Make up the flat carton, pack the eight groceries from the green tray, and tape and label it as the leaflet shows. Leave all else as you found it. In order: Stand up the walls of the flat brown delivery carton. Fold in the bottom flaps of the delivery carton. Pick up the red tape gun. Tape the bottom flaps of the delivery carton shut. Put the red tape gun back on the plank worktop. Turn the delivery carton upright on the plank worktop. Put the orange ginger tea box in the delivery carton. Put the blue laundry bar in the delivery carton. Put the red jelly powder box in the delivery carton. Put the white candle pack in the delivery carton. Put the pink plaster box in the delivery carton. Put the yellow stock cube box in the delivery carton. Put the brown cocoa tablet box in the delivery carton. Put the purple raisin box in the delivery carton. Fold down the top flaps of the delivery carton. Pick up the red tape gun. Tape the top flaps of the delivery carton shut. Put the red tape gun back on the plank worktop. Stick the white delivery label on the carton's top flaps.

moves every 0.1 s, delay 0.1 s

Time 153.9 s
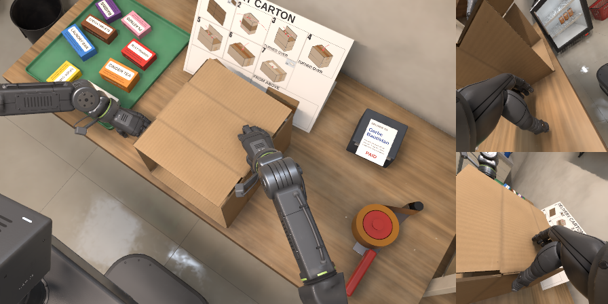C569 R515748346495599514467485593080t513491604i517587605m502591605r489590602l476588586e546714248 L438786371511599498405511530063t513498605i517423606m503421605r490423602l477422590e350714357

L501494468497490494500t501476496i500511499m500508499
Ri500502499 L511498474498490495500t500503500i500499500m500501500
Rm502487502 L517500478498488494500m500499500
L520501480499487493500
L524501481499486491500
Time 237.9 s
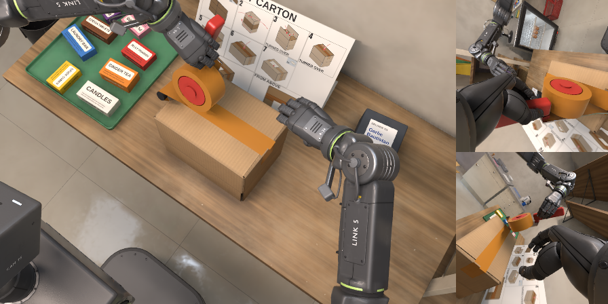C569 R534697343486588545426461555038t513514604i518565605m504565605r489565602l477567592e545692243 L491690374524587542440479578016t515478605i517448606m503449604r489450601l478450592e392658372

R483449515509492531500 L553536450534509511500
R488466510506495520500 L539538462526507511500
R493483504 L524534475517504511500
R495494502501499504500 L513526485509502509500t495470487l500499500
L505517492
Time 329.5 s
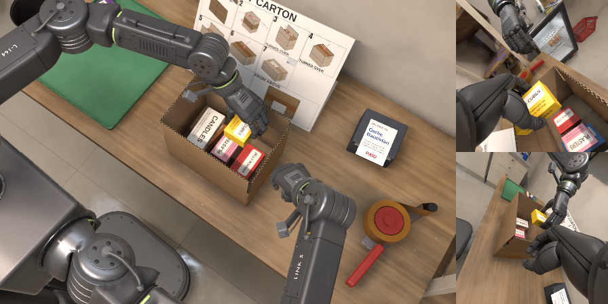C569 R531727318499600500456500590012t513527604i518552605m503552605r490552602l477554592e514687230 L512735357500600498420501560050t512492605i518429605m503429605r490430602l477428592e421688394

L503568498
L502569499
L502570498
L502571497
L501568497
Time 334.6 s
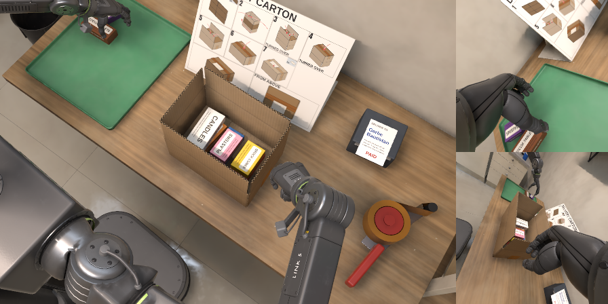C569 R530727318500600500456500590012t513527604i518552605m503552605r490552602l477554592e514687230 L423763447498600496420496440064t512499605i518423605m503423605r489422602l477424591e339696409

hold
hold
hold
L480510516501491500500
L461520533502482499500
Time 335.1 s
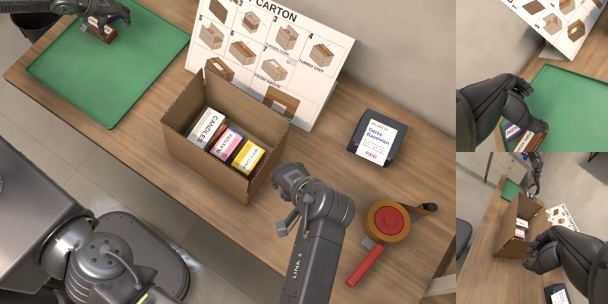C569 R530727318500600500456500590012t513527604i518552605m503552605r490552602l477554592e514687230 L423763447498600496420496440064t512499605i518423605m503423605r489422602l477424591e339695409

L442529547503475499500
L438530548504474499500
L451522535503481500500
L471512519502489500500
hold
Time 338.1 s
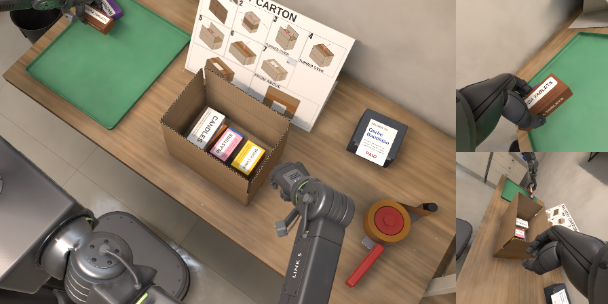C569 R530727318500600500456500590012t513527604i518552605m503552605r490552602l477554592e514687230 L404768464499600501436500423040t513489605i518436605m503436605r489437602l477438591e332697406

L556446440496530502500
L560456434495531502500
L563464431494531502500t499481497r500502499
L564469429494531502500
L566471429494530502500e546493518
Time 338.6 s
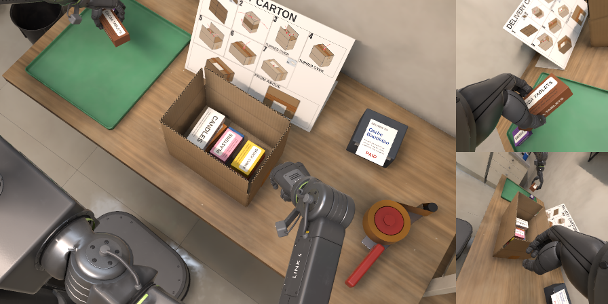C569 R530727318500600500456500590012t513527604i518552605m503552605r490552602l477554592e514687230 L426749440495600497411494454040t513489605i518436605m503436605r489437602l477438591e335691408

L568473429495530501500e554490518
L570473430496529501500
L570474431497528501500
L571474432498526500500
Re501501502 L572474432498524500500e578491503
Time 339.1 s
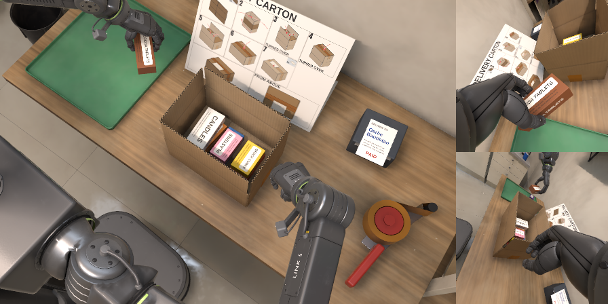C569 R530727318500600500456500590012t513527604i518552605m503552605r490552602l477554592e514687230 L453739413491599494401490493040t513489605i518436605m503436605r489437602l477438591e356688415

L571475433499522500500e581490496
L571475432499521499500e582491489
L571477432500521499500e583492481
L570480430501521499500e585491472
L568487430503522500500
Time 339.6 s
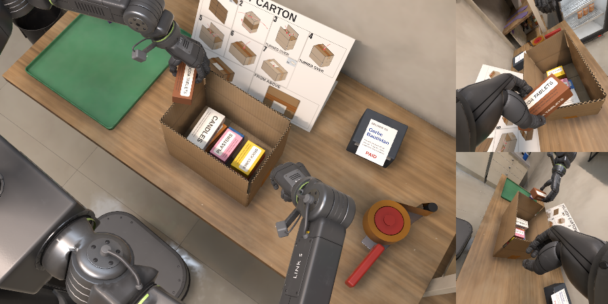C569 R530727318500600500456500590012t513527604i518552605m503552605r490552602l477554592e514687230 L481729386489599496403490523040t513489605i518436605m503436605r489437602l477438591e388684413

L563495432505524500500
L549509446506526502500
L532524462507527503500
L517543482505520502500
L507560496e515531486
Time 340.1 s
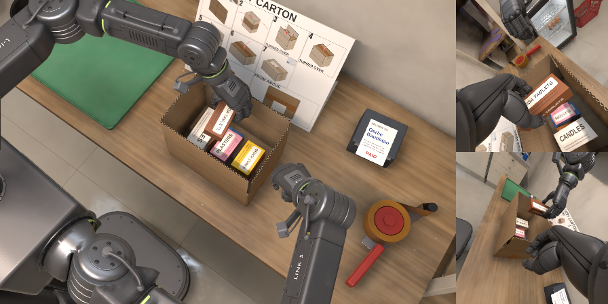C569 R531727318500600500456500590012t513527604i518552605m503552605r490552602l477554592e514687230 L502731365486599508417484553040t513489605i518436605m503436605r489437602l477438591e417685397

L502571505
L500576508
L499578508
L499575507
L499559506
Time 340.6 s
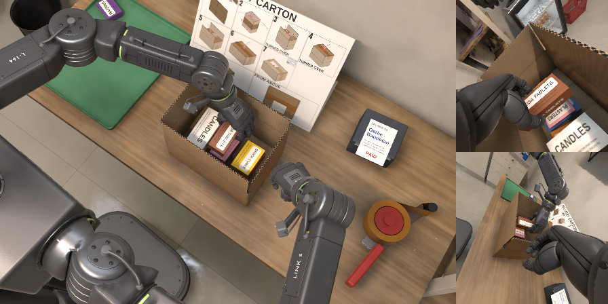C569 R530727318500600500456500590012t513527604i518552605m503552605r490552602l477554592e514687230 L504759366486599509421483558040t513489605i518436605m503436605r489437602l477438591e421699393

L498540504501500499500e501528489
L498524503e500519492
L498516502t499485498i499508499m501504499r501501500
L498510501t500495500i500503500m500501500r500501500
Lt500501500i500499500m500499500r500499500l500499500
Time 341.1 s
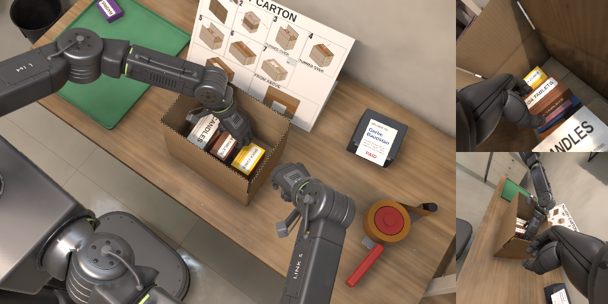C569 R530727318500600500456500590012t513527604i518552605m503552605r490552602l477554592e514687230 L504774368486599510421483558041t513489605i517436605m503436605r490437602l477438591e421710389

Lt500501500i500499500r500499500l500498500
Lt500501500i500498500m500498500r500497500l500497500
Lt500502500i500497500m500497500r500497500l500497500
Lt500505500i500494500m500493500r500493500l500493500
Lr500493500l500490500
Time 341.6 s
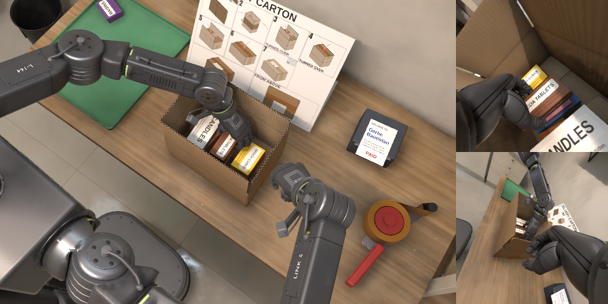C569 R530727318500600500456500590012t513527604i518552605m503552605r490552602l477554592e514687230 L504775368486599510420483558047t513492605i517433606m503433605r489434602l477435591e421711389

Lt500502500l500492500
Lt500499500
L499497500
L499485500
L498468499
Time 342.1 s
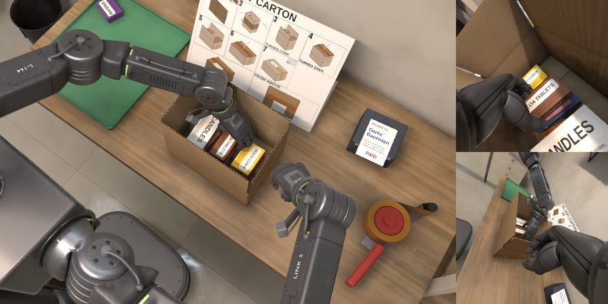C569 R530727318499600500456500590012t513527604i518552605m503552605r490552602l477554592e514687230 L504775368486599510420483558054t513494605i517428606m503428605r489428602l477426591e421711389

L498446497
L497429494e500464513
L497417492e502457511
L496413491e501452509
L492412494
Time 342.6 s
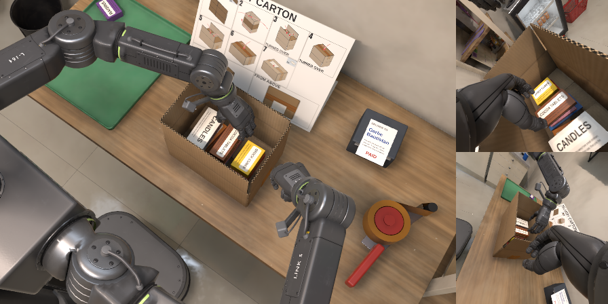C569 R530727318499600500456500590012t513527604i518552605m503552605r490552602l477554592e514687230 L504751366487599510420483558054t513494605i517428606m503428605r489428602l477426591e420701393

L484418500
L466439516
L449464533499499501500t500503500i500496500m500496500r500496500l500496499e454476533
L443490553497494501500t500508500i500491500m500492500r500491500l500493498e442488537
L445507567495489501500r500492500e438499534
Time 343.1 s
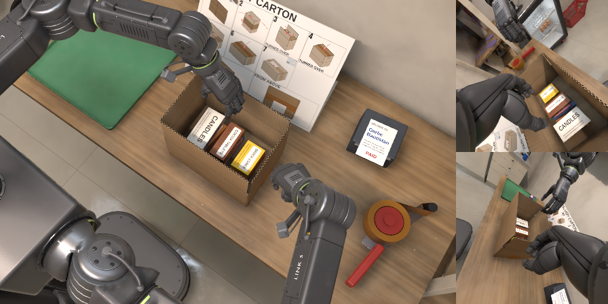C569 R530727318499600500456499590012t513527604i518552605m503552605r490552602l477554592e514687230 L494726371487599510420483558057t513495605i517426606m503426605r489426602l477424591e413686401

L449518574494485501500e440510528
L451523575493482501500e442514523
L452525575494481501500
L451527574495480501500
L450528573497480500500
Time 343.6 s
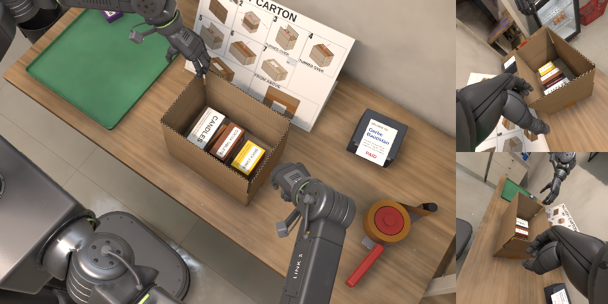C569 R530727318499600500456500590012t513527604i518552605m503552605r490552602l477554592e514687230 L475734400485599499409487540070t513502605i518419606m503420605r489419602l477419589e389688413

L449530572498479500500
L449531571498479499500e455515502
L449532571499479499500e460511500
L448533569499479499500
L447534568500478499500
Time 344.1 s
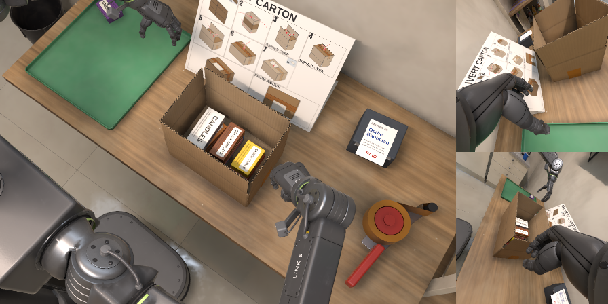C569 R530727318500600500456500590012t513527604i518552605m503552605r490552602l477554592e514687230 L456746428488599491402489514070t513502605i517419606m503420605r489419602l477419589e369694415

L446533566501477498500
L444534565502477498500
L443534564503476497500
L442534564504476497500e482512495
L443534563506475497500
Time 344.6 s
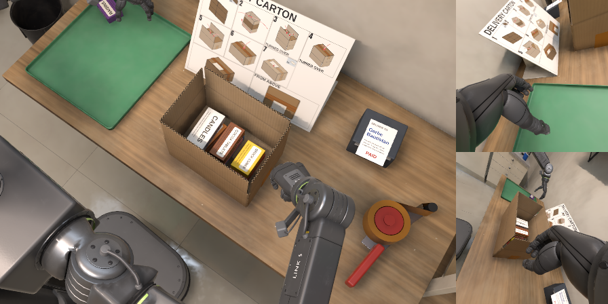C569 R530727318500600500456500590012t513527604i518552605m503552605r490552602l477554592e514687230 L435759455494599489402492482070t513502605i517419606m503420605r489419602l477419589e357700414

L445532559507475497500
L460522543506481498500
L476512524
hold
hold
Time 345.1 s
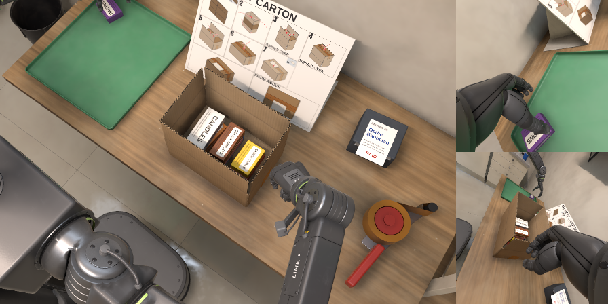C569 R530727318500600500456500590012t513527604i518552605m503552605r490552602l477554592e514687230 L418769474499600494410497457070t513502605i517419606m503420605r489419602l477419589e353704412

hold
hold
hold
L481509517503492500500
L465518532505485500500
L464518531505485500500
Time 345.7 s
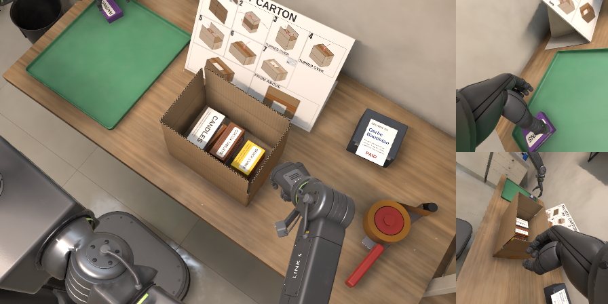C569 R530727318500600500456500590012t513527604i518552605m503552605r490552602l477554592e514687230 L417770475499600495411497455070t513502605i517419606m503420605r489419602l477419589e353705412

L477511519504490500500
L489504508
hold
hold
hold
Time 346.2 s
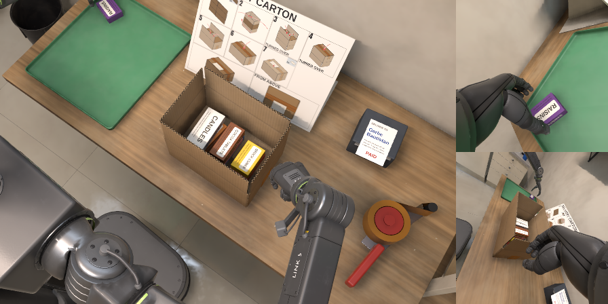C569 R530727318500600500456500590012t513527604i518552605m503552605r490552602l477554592e514687230 L409775484500600500417500444070t513502605i517419606m503420605r489419602l477419589e353707411

L501523501500498500500
L502543502500497499500
L502548501
L501537500t500499500i500502500m500502500r500503500l500502501
L500522499t500493500i500507500m500508500r500509500l500507503
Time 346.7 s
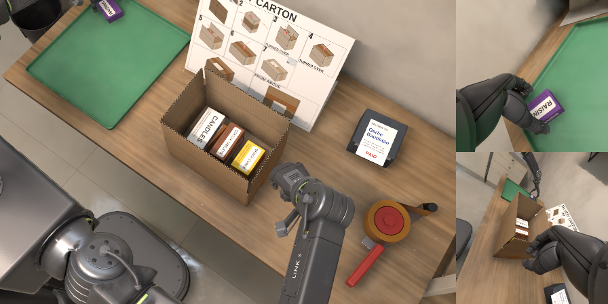C569 R530727318500600500456500590012t513527604i518552605m503552605r490552602l477554592e514687230 L409784484501600500419500442070t513502605i517419606m503420605r489419602l477419589e359713410

L499510498t500490500i500511500m500512500r500512500l500511502
Lt500490500i500511500m500512500r500512500l500511502
Lt500491500i500509500m500505500r500505500l500505500
Lt500501500i500504500r500504500l499503500
Lt500498500i500500499m500501500r500501500l500503500
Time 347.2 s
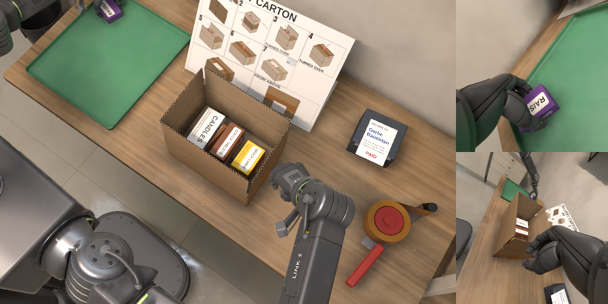C569 R530727318500600500456500590012t513527604i518552605m503552605r490552602l477554592e514687230 L409790484501600500419500442050t513493605i517431606m503431606r489432602l477431592e363717409

Lt500490499i500503499m500503499
Lt501482498i500507499m501505499r500502500l500502500
Lt500482498l499500500
L500498499t500481498i500510500m500508499
L500491499i500511499l500501500
L499483499e490487504
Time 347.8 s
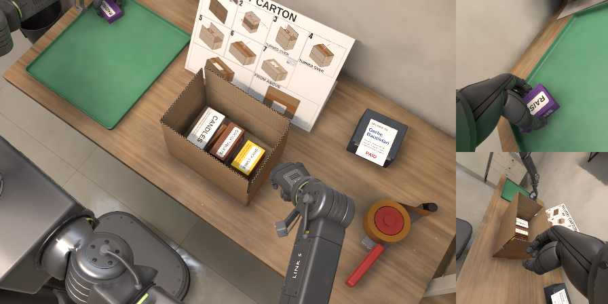C569 R530727318500600500456500590012t513527604i518552605m503552605r490552602l477554592e514687230 L409790484501600500419500442048t514492605i518432605m503432605r489432602l476433592e363717409

L499470499r500503500
L500458497500501500500
L508442488499508498500
L518430477498515496500
L531428463497522495500t499481497i500509499
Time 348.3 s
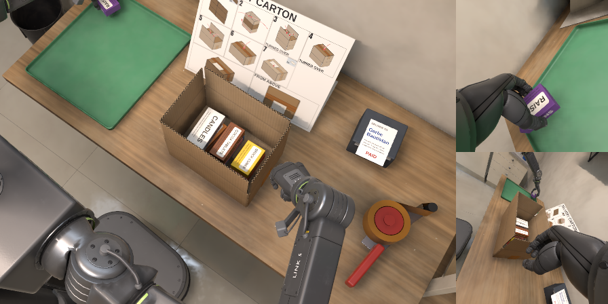C569 R530727318500600500456500590012t513527604i518552605m503552605r490552602l477554592e514687230 L410778484501600500418501443047t514492605i518433605m503433606r489433602l477433592e355709411

L539433451495525496500e484473502
L547444441494526498500e495478503
L551454434493525500500e502482503
L554463429494524502500e511487505
L555469427494523503500e517489505
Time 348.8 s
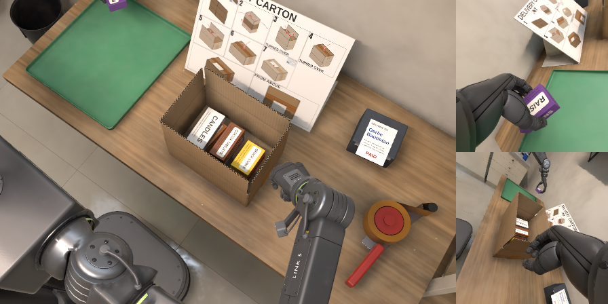C569 R530727318500600500456500590012t513527604i518552605m503552605r490552602l477554592e514687230 L425753465504600494404502471047t513492605i518433605m503433606r489433602l477433592e348698412

L557473426495522503500e527492507
L558476425496521503500e533493507
L559478425497520503500e540493507
L559479425498519503500e545491506
L560479426499519501500t498481498r501503499
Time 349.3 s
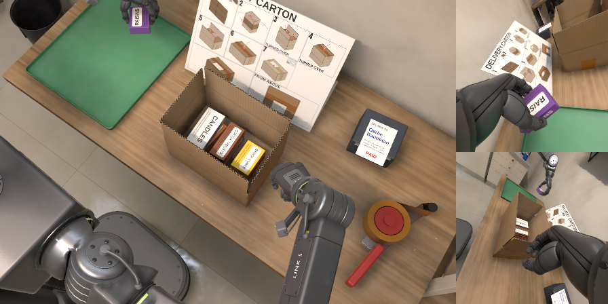C569 R530727318500600500456500590012t513527604i518552605m503552605r490552602l477554592e514687230 L447743436497599488400496500047t513492604i518433605m503433606r489433602l477433592e357695414

L560479426500518500500
L560480427501517499500
L560479427501515498500e560493494
Re501500501 L560480428501515496500e561491490
L560479428501514495500
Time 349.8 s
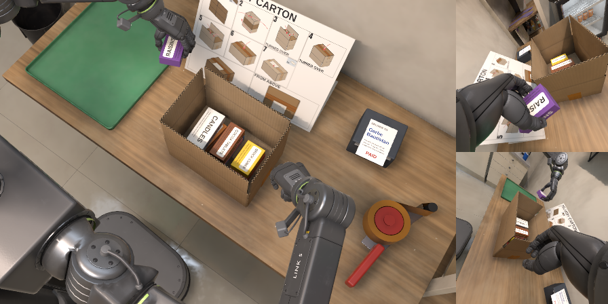C569 R530727318500600500456500590012t513527604i518552605m503552605r490552602l477554592e514687230 L471735407492599490403495524047t512493605i518433605m503433606r490433602l477433592e378692415

L559481428501514494500
L559481428501513493500
L558484427501513492500e563497471
L557488426501513492500e563498465
L552504430504516495500e562500459
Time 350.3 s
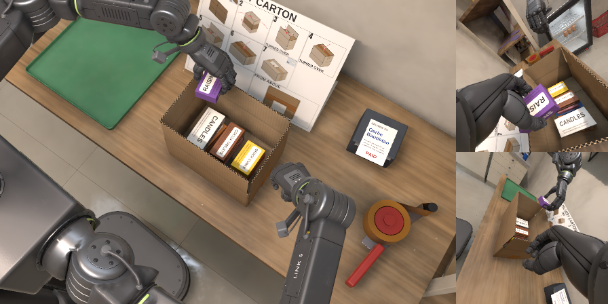C569 R530727318500600500456500590012t513527604i518552605m503552605r490552602l477554592e514687230 L496728379497600492409501542047t512493605i518433605m503433606r490433602l477433592e403689407

L546523437507517498500
L532545456507514499500
L519561474505508499500t500480497r500502500
L509571489
L504576496e507540483
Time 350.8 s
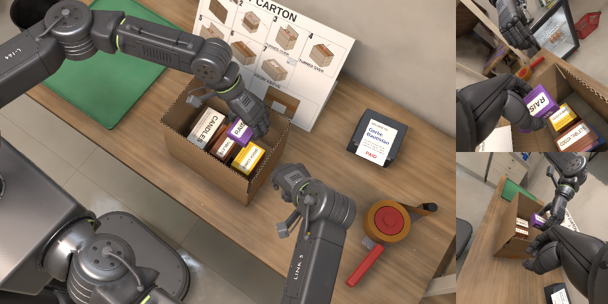C569 R531727318499600500456500590012t513527604i518552605m503552605r490552602l477554592e514687230 L513738356499600499419500559047t512493605i518433605m503433606r490433602l477433592e423693392

L502578498
L502576497
L501560498
L500540499
L499524501
